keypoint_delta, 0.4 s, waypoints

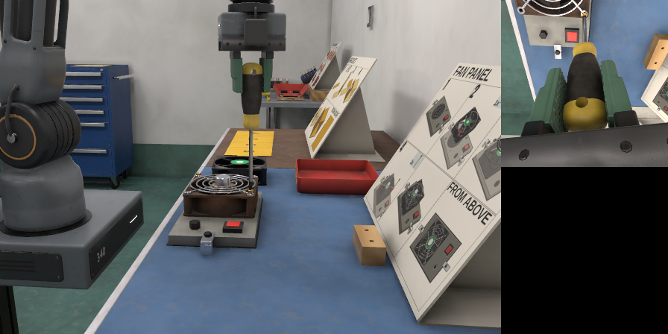R 1 54 723, 0 100 -2, 99 0 17, 31. Base. Camera 288, 0 25 97, 100 -1 0

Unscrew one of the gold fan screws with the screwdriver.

R500496500509501502491501499 B501500500
